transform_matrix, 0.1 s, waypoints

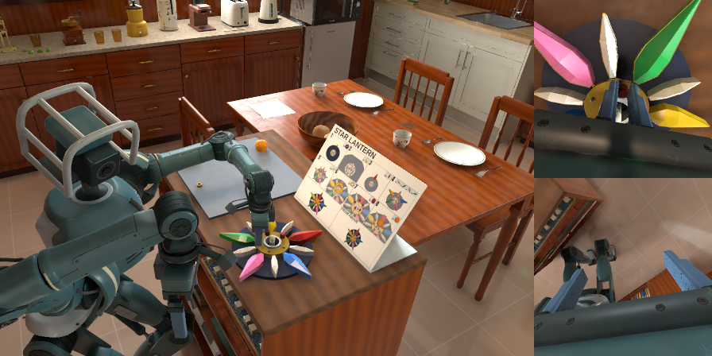R 330 -349 280, 0 0 -100, 0 -100 0, 110. L 453 98 45, -1 -1 -100, -8 100 -1, 15. Base. Camera 470 -877 911, 0 83 -55, 100 1 2
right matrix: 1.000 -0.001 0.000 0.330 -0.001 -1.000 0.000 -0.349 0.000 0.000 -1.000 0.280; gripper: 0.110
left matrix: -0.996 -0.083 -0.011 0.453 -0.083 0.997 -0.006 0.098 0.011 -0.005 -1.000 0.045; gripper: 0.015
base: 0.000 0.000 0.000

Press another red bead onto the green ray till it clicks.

right matrix: 1.000 -0.001 0.000 0.330 -0.001 -1.000 -0.001 -0.349 0.000 0.001 -1.000 0.280
left matrix: -0.997 -0.080 -0.010 0.453 -0.080 0.997 -0.004 0.098 0.010 -0.003 -1.000 0.030; gripper: 0.000
base: -0.001 0.000 0.000
